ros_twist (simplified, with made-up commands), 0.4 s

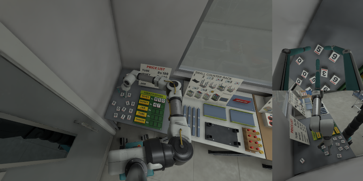R 590 65 54, 9 28 -96, -33 -90 -29, 56, tips 0 -35 200, 30 17 200, -30 18 199. Base. Camera 45 -13 1154, 45 -5 -89, -12 -99 0

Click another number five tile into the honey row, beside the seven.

twist: {linear: {x: 0.007, y: 0.013, z: -0.034}, angular: {x: 0.02, y: -0.02, z: 0.00}}
gripper: {position: 0.056}
thumb: {thumb_x: 0.000, thumb_y: 0.000, thumb_z: 0.000}
index: {index_x: 0.000, index_y: 0.000, index_z: 0.000}
middle: {middle_x: 0.000, middle_y: 0.000, middle_z: 0.000}
cmd_vel: {linear: {x: 0.000, y: 0.000}, angular: {z: 0.000}}
